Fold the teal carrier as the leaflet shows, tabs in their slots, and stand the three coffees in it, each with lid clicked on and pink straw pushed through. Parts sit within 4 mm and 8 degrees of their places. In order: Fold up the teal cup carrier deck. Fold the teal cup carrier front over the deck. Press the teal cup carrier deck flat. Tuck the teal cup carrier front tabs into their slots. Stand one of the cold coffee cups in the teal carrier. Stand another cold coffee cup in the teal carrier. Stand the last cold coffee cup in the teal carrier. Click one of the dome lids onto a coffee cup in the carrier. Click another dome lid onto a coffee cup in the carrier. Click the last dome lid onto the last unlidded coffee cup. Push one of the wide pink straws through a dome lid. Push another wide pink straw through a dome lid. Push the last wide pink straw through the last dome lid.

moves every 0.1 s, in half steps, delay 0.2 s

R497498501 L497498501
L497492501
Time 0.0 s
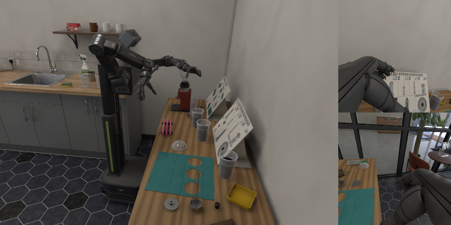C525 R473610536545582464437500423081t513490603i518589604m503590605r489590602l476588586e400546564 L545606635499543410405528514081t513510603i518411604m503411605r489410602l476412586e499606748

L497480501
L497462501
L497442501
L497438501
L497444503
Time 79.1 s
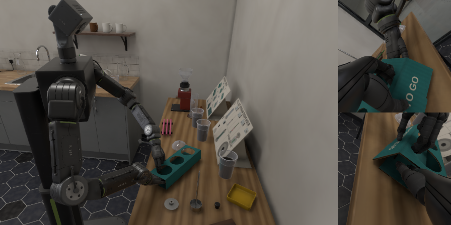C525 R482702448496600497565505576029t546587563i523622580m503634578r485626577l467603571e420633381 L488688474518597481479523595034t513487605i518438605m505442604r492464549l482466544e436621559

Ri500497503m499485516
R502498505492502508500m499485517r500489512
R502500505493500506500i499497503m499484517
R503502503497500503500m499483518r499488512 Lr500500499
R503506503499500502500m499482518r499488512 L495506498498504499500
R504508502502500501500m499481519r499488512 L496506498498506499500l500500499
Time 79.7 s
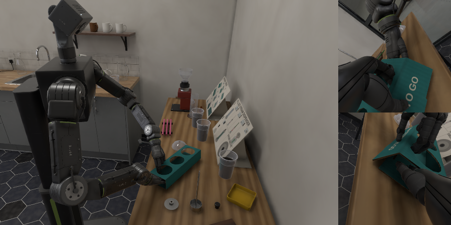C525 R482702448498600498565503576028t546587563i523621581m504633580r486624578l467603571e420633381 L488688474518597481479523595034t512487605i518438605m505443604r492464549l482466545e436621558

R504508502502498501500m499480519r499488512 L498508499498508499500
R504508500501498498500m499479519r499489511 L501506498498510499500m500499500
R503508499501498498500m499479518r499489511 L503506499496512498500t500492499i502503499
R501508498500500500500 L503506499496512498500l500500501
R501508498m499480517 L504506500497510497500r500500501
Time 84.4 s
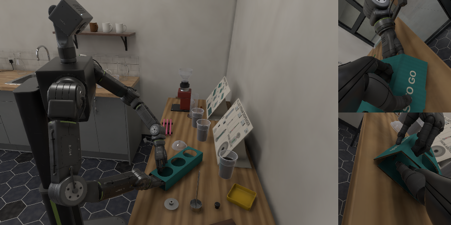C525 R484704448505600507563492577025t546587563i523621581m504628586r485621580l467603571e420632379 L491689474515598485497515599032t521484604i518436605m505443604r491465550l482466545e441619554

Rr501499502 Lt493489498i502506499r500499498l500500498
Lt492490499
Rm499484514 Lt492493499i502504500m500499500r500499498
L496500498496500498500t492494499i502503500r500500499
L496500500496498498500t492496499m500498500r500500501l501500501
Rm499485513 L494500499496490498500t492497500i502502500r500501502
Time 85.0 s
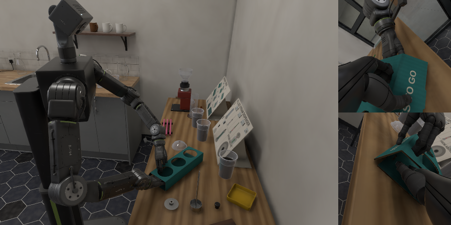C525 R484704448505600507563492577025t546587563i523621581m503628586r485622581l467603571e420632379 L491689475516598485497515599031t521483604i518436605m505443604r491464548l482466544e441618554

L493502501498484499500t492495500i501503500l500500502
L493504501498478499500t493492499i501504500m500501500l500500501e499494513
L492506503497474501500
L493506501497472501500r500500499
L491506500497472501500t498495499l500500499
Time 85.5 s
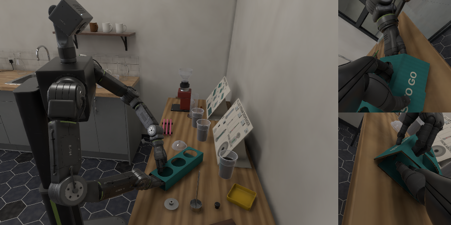C525 R484704448505600507563492577025t546587563i523621581m503629586r486622581l467603571e420632379 L491689475517598486486516598031t517483605i519437605m505442604r492465550l482466545e441618556

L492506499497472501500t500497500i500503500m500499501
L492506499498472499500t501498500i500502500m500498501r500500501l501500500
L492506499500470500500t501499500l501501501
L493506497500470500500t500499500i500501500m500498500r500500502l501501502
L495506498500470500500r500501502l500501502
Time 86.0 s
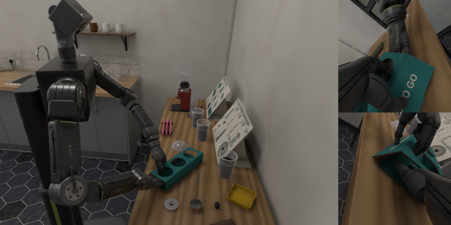C525 R484704448504600507563492577025t546587563i523621581m503629585r486622581l467603571e420632379 L490690475519598489466517592032t514483604i519437605m505441605r492465550l482466545e436622557

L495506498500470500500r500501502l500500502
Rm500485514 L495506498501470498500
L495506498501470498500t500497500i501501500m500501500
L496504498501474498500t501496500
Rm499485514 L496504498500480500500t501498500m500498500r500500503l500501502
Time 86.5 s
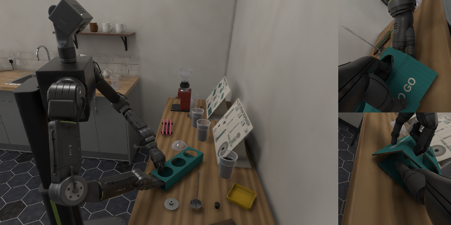C525 R484704448504600507563492577025t546587563i523621581m504629586r486622581l467603571e420632379 L489691474520598494447516583033t512485604i519438605m505440605r492466552l482467547e425631554

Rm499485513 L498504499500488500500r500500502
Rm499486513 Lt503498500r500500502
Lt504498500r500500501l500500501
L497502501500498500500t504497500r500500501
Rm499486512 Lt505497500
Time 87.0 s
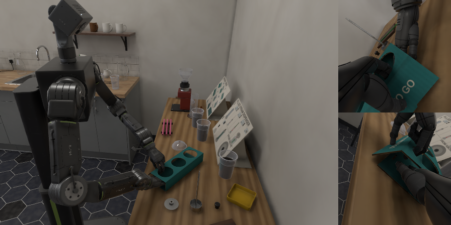C525 R484704448504600507563492577025t546587563i523621581m504629586r486622581l467603571e420632379 L488691474520598497438516577034t510484604i520438605m505438605r492466555l482468549e420636550

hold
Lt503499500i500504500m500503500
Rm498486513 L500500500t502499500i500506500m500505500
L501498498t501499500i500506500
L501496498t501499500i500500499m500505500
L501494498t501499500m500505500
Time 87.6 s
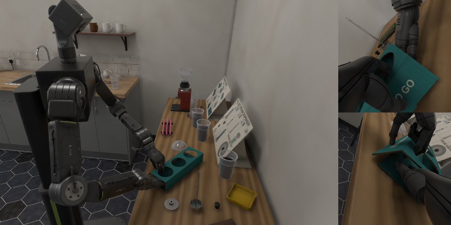C525 R484704448504600507563492577025t546587563i523621581m504629586r486622581l467603571e420632379 L488691474520598497437515576032t511485604i520441606m505441605r492466555l482467550e419636550

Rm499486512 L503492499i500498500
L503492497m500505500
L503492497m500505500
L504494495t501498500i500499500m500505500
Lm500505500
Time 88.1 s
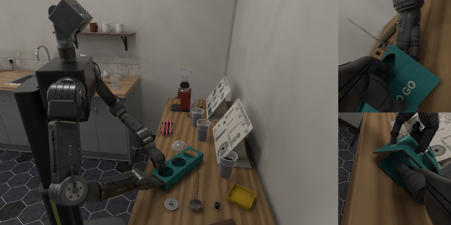C525 R484704448504600507563492577025t546587563i523621581m504628587r486622581l467603571e420632379 L489690474520598497437515576031t511488605i520440605m505448605r492466555l482467550e420636550

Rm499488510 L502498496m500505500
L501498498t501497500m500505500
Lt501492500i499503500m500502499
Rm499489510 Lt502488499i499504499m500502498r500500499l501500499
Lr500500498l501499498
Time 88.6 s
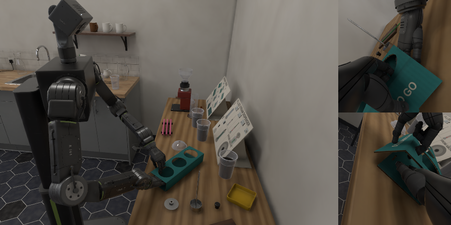C525 R484704448504600506563493577025t546587563i523621581m503627587r486622581l467603571e420632379 L490689473520598497437515576030t511490605i520439605m505454606r492466555l482467550e420635549

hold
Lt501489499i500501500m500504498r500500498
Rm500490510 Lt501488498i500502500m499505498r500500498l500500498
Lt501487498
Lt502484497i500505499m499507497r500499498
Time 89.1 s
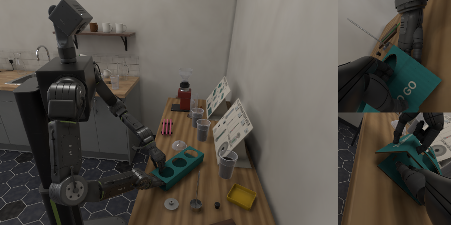C525 R484704448504600506563493577025t546587563i523621581m503628587r486622581l467603571e420632379 L490689473520598497437515576026t512487605i519443604m506454605r492466553l483467548e421635549

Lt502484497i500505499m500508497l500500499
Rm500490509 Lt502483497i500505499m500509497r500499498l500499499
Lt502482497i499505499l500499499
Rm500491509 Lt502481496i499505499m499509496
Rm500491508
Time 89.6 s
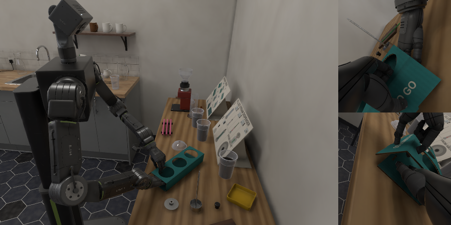C525 R484704448504600506563493577025t546587563i523621581m503628587r486622581l467603571e420632379 L490689473520598497437515576021t512485604i520446604m505455605r492465551l482466546e421635549

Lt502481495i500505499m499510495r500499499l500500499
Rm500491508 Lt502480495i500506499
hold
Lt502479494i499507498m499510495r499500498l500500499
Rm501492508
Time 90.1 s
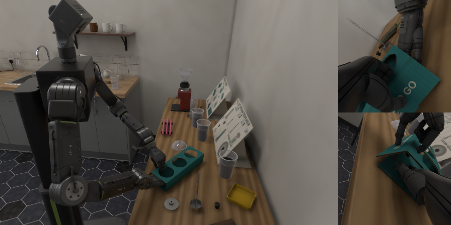C525 R484704448504600506563493577025t546587563i523621581m503628586r486622581l467603571e420632380 L490689473520598497437515576017t512482604i519447604m506457604r492464549l482466545e421635549

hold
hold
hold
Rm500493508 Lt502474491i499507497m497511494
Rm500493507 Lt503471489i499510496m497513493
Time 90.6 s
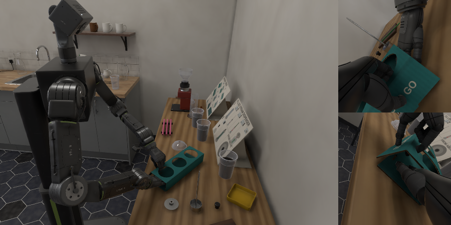C525 R484704448504600506563493577025t546587563i523621581m504628586r486622581l467603571e420632379 L490689473520598497437515576014t512480604i519449604m507458604r491464547l482466544e421635549

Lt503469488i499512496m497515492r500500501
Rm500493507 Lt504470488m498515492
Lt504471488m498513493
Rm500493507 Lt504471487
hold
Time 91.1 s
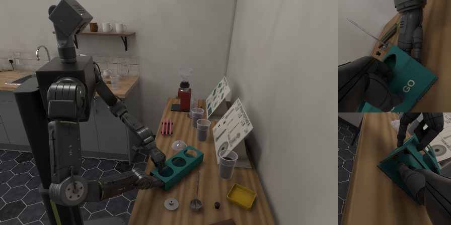C525 R484704448504600506563493577025t546587563i523621581m504628586r486622581l467603571e420632379 L490689473520598498437514576004t512475603i519455602m505463602r491465548l482466544e421635549

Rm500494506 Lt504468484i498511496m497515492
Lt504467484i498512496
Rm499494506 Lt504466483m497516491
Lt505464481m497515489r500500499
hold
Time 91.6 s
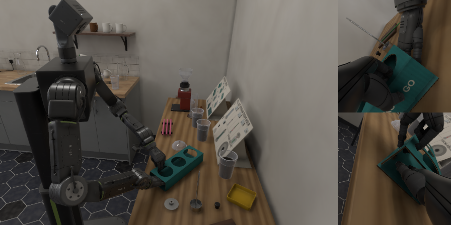C525 R484704448504600506563493577025t546587563i523621581m504628586r486622581l467603571e420632379 L490689473520598498437515576001t512474603i520457602m505464604r491464548l482466544e421635549

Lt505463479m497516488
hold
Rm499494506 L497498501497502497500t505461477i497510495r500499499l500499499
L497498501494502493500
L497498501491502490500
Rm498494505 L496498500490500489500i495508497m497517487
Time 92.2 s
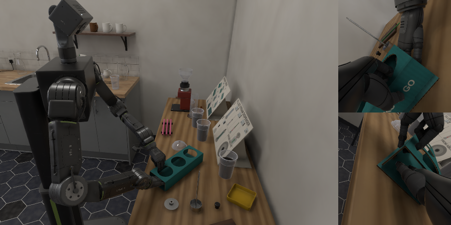C525 R484704448504600506563493577025t546587563i523621581m504628586r486622581l467603571e420632379 L490689473520598497437515576000t512474603i521458602m505465604r491464547l481465543e421635549

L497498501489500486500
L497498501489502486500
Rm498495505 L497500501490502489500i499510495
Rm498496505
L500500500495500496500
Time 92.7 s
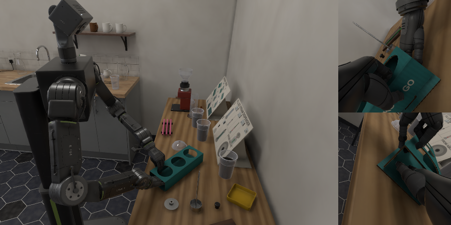C525 R484704448503600506563493577025t546587563i523621581m504628586r486622581l467603571e420632380 L490689473526596492438523575000t512473603i517458602m505464604r491464547l481465543e417637550

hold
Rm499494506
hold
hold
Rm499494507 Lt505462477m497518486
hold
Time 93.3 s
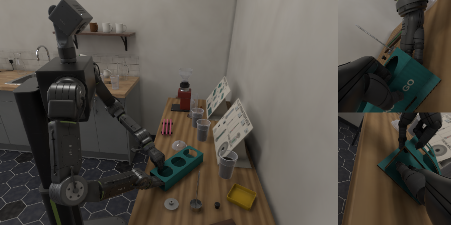C525 R484704448503600506563494577025t546587563i523621581m504628586r486622581l467603571e420632379 L490689472529595489439527575000t512473603i515460601m505464604r491464547l481465543e417637550

Rm499494506 L497498503
Rm499495506 L496496505
hold
L496498505
Rm498494506
Rm498495505 Lt504462477m497519485
Rm498494506
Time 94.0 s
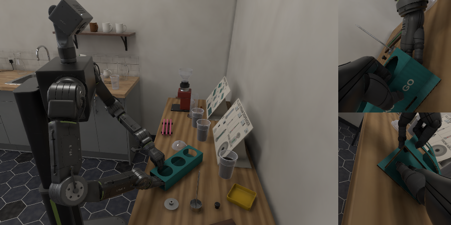C525 R484704448504600506563493577025t546587563i523621581m504629586r486622581l467603571e420632379 L490689473529595489439527575000t512473603i515460601m505464604r491464547l481465543e416637550

Rm498496504
Rm498496504
Rm498496503 L499498502
Rm497496503 L499498502498500499500
Rm497496503 L499498502500500500500t503462477
Rm497496502 L499500502
Rm498497501 L499500502502500501500
Rm498498501
Rm498496502
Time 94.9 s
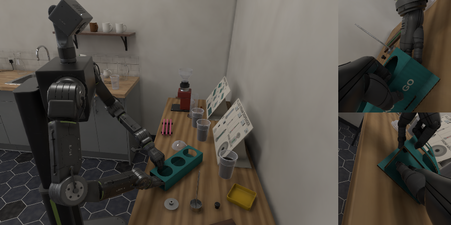C525 R484704448504600506563493577025t546587563i523621581m503629586r486622581l467603571e420632379 L490690473528595490439526575000t511473603i515460601m505464604r491464547l481465543e417637550

Rm498498501
Rm498498501
Rm499496505 Lt502462477m496520484
Rm499495506
Rr499499501
Rm499495506
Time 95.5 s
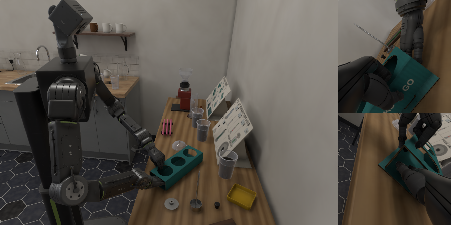C525 R484704448503600505563494577026t546587563i523621581m503630583r486622581l467603571e420632380 L490690473528596491439525575000t511473603i515460601m505464604r491464547l481465543e417637550

Rm499495506r499499501
Rm499495507r500499501 L500500500500500500500
Rr500499502
Rr500500501 L500500500499500502500
Rm499494506 L500498500501500503500
Rr500501499 L500498500
Rr500502498 L500498500502500501500
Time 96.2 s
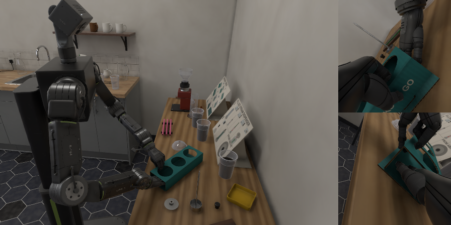C525 R484704448503600505563494577026t546587563i523621581m503630585r485622582l467603571e420632380 L490690473527596491439524575000t511473603i515460601m505464604r491464547l481465543e417637550

Rm500494507 Lt502462477i501508496m496520483
L500500500500500500500
hold
hold
hold
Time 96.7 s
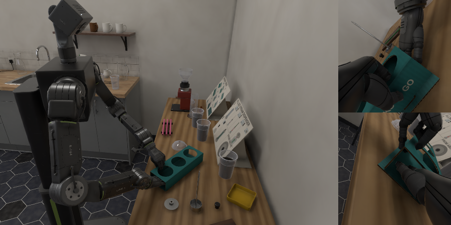C525 R484704448503600505563494577026t546587563i523621581m503629585r485622581l467603571e420632380 L490690473525596493438522576000t511473603i515460601m505464604r491464547l481465543e418636549

hold
L497498501
Lt501462477m496521482
hold
L497500503
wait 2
L497502501
hold
Rm499493506 L497504501
L499504502
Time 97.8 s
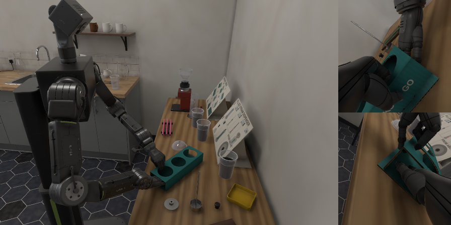C525 R484704448503600506563494577026t546587563i523621581m504629585r485622581l467603571e420632380 L490690473525597493438522575000t510473603i515460601m505464604r491464547l481465543e418636549

L499506502
Rm499492507
L499506502
Rm500493507
Rm500493508
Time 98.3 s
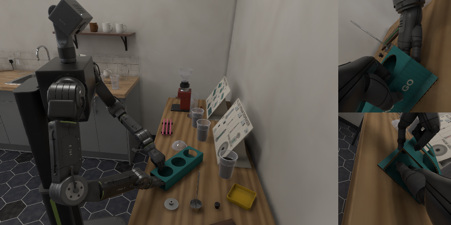C525 R484704448503600505563494577025t546587563i523621581m503628585r485622581l467603571e420632380 L490691473525596493438522575000t510473603i515461601m505464604r491464547l481465543e418637549

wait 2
Rm500493508 Lm496522481
L497506501
hold
Rm500493507 L497508501
Rm500494506
L499506502
Rm500493507 L499504502
L499500502
L499498502t503462476
L499496502
hold
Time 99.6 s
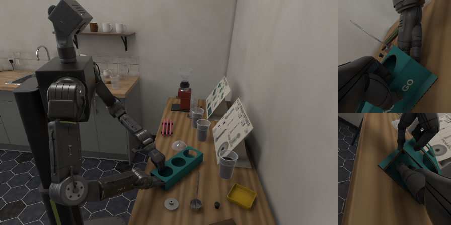C525 R484704448503600506563494577025t546587563i523621581m504629585r485622581l467603571e420632380 L490691473525596493438522576000t510473603i515461601m505464604r491464547l481465543e418637549

L497494501
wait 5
L497494501
hold
hold
hold
hold
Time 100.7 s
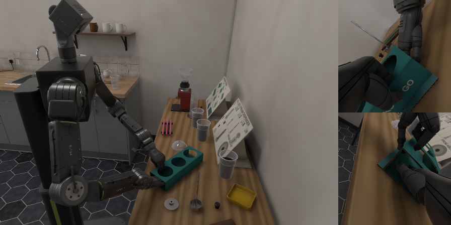C525 R484704448503600506563493577025t546587563i523621581m504629585r485622581l467603571e420632380 L490691473525597493438522575000t510473603i515460601m505464604r491464547l481465543e418637549

Rm498493507
R498500499499502502500 L497498501
R499498502500502500500
R499492502503502499500
R499488502505502498500 L497500501
R498486499506502496500
R495488496
R489488491503500497500
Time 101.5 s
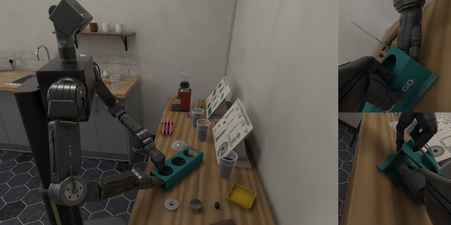C525 R484703449505600508564491576025t546587563i523621581m503627587r485622581l467603571e419632379 L490690473525596493438522575000t510472603i515461601m505464604r491464547l481465543e418637549

R483490484m500497503
R475490478m501499502
R469492471499502502500m501504496
R459490464496502505500m501505494
R451490457490504507500m500504496
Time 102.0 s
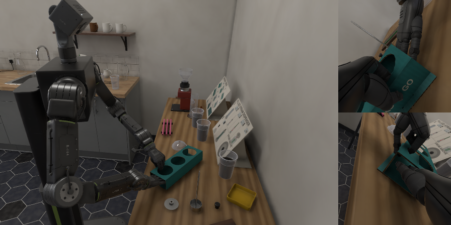C525 R482701446506599510564488576022t546587563i523621581m503623592r485622581l467603571e417629376 L490691473526596493438522576000t510472603i515461601m505464604r491464547l481465543e418637549

R443488451487506510500m500503497
R438484447484506511500
R435474443486506511500m500502498
R438460442487504510500m500502498
R440442443
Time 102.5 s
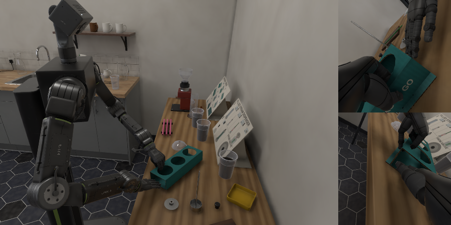C525 R472698437502600504567496574025t546587563i523621581m503628587r485622581l467603571e409624369 L490691473526596493438522576000t510472603i515461601m505464604r491464547l481465543e418637549

R444426445494502504500m500501499
R445418445
R446414444
R447416446
R451422452e455400467
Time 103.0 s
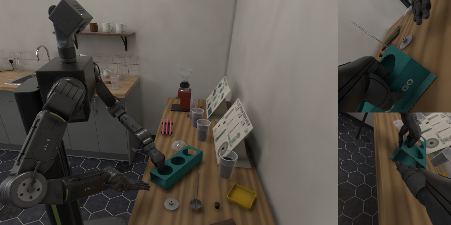C525 R459686424497600498569503573026t546587563i523621581m503630585r485622581l467603571e401609357 L490691473526596493438522576000t510472603i515461601m505464604r491464547l481465543e418637549

R460438463e400460508
R469456471e373508540
R479474482500500500500e396524542
Re447516527
hold
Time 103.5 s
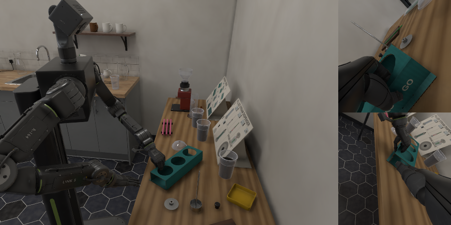C525 R450671414497600498569503573026t546587563i523621581m503630584r485622581l467603571e388593353 L490691472525596493438522576000t510472603i515461601m505464604r491464547l481465543e418637549

hold
L499500502
hold
R497498503
hold
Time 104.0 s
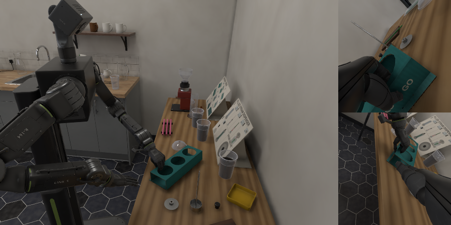C525 R449670413497600499569503573026t546587563i523621581m503630584r485622581l467603571e381595356 L490691472526596493438522576000t510472603i515461601m505464604r491464547l481465543e418636549

R496498505 L498502504
R498498505
R498498505
L498502504
hold
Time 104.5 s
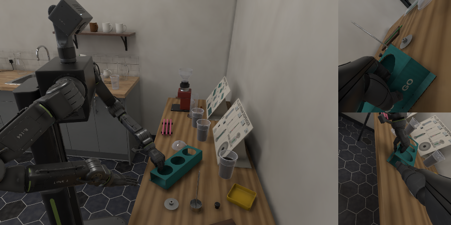C525 R449670413497600499569503573026t546587563i523621581m503630584r485622581l467603571e381595357 L490691473526596493438522576000t510472603i515461601m505464604r491464547l481465543e418636549

hold
L497502501499496502500
L495502496499492502500
L494500489501486503500
L493498482502480501500
R497498501 L491498476502474501500
